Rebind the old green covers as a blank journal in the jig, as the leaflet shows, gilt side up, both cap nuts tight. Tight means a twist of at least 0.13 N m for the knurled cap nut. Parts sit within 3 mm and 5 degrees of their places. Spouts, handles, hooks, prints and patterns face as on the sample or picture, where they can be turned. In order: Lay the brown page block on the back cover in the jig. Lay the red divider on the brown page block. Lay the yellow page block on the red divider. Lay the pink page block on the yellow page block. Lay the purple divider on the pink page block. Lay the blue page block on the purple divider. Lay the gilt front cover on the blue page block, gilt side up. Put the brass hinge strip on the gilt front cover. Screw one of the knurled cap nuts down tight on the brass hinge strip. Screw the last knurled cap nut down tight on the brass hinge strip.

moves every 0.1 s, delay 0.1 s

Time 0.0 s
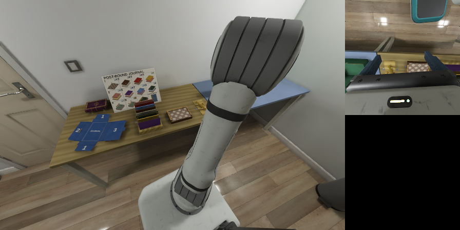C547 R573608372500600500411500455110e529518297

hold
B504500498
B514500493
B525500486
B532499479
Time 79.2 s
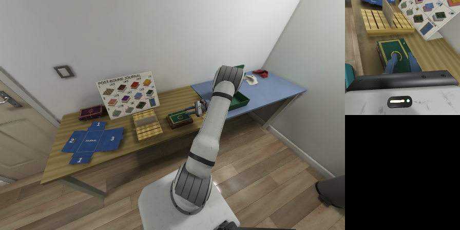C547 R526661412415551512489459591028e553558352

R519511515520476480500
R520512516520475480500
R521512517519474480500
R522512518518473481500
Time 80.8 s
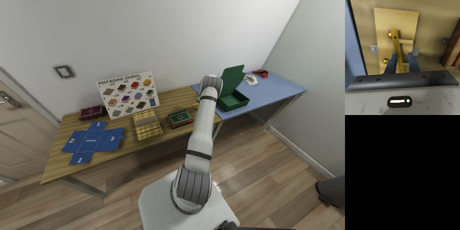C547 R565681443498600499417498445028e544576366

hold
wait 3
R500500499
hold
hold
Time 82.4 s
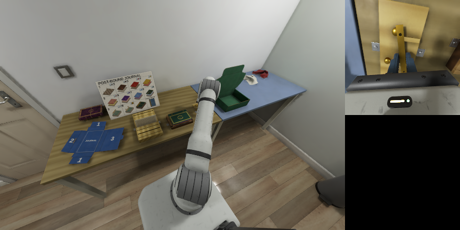C547 R565685446500600500418500442017e544581368

hold
R500500500500500500496
hold
R500499500500500500496
R500496499500501500500
R500491499500502500500
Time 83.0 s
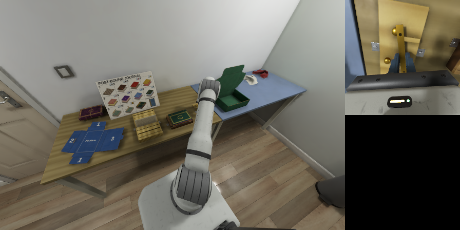C547 R565684446500600500418500443014e544580368

R498483499500507500500
R495477498500513500500
R490475497500519500500
R486477495500524500500
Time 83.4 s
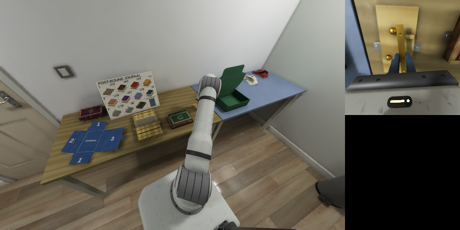C547 R564677446500600500411500454014e543576366

R481480494500528500500
R477482492500529500500
R473485490500528500500
R470488489499528500500
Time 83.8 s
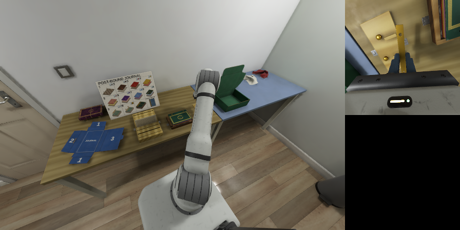C547 R554668442500600501400500498014e537565362

R467491489499528500500
R465493489500529501500
R464495488500529501500
R462498486500528500500
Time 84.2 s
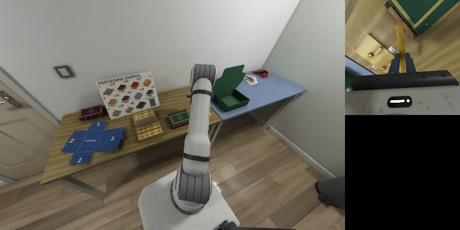C547 R539665437500600500408500540014e529558359

R462501486500528500500
R462502487500529500500
R464505487500529500500
R465506488500528500500
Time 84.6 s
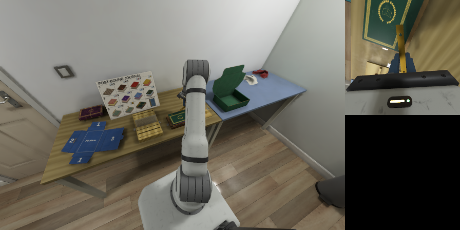C547 R523666431501600500433500574014e521553356

R467508489500526501500
R471509490500523501500
R479508492500517500500
R486505495500510500500
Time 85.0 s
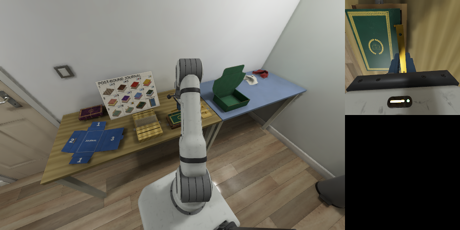C547 R511670427500600500460500592014e514552355

R493502498
hold
hold
hold
R500499499500501500500
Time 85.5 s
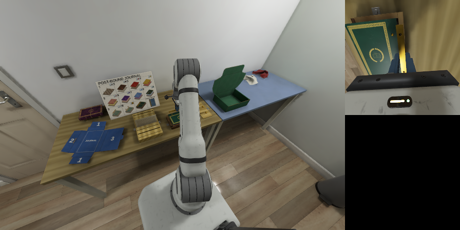C547 R509670427500600500463500593014e513552355

hold
R501500498500500500500
R502501496500499500500
R504502494
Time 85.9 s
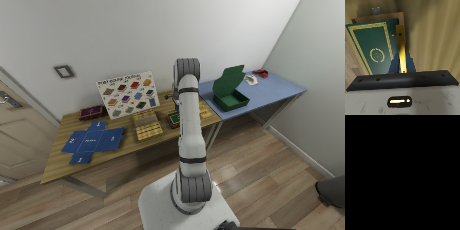C547 R509671426500600500464500593014e514552355

R504502492500499500500
R504502492
R503502494500499500500
R502503497
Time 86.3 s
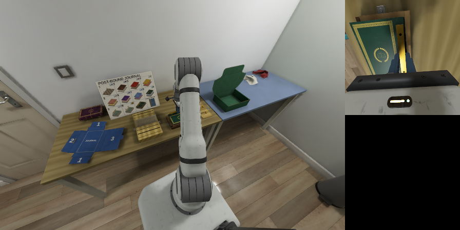C547 R511672423500600500463500593014e514551354

R501505499
R500505499
R500505500
R500504500
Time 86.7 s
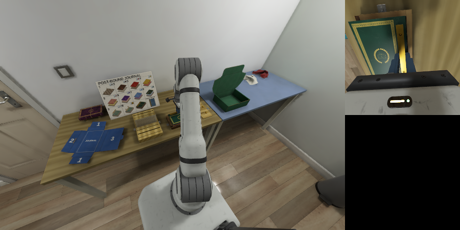C547 R511674423500600500462500593014e514552355

R500503500
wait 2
R500499500
R500498500500500500513
hold
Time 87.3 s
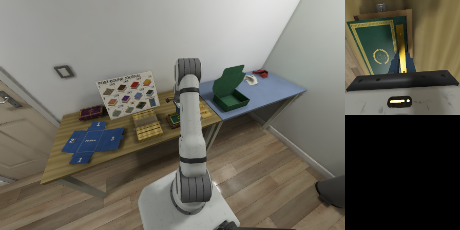C547 R511674423500600500462500593014e514552355

hold
hold
R500499500500500500505
R500496499
